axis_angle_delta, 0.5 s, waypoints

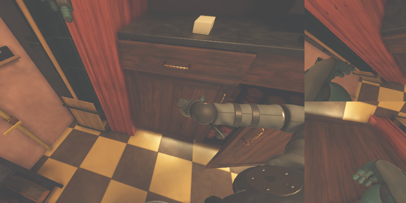R 404 -392 211, 55 -82 -19, 39 45 -80, 62, tips 15 8 125, 21 85 126, 4 85 126, -13 86 122, -27 85 110. L 513 -17 567, 0 0 -100, -100 0 0, 96, tips 15 12 123, 21 -106 124, 4 -106 125, -13 -107 122, -28 -104 102. Camera 126 -38 620, 63 -31 -71, -44 -90 0

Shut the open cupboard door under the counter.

done
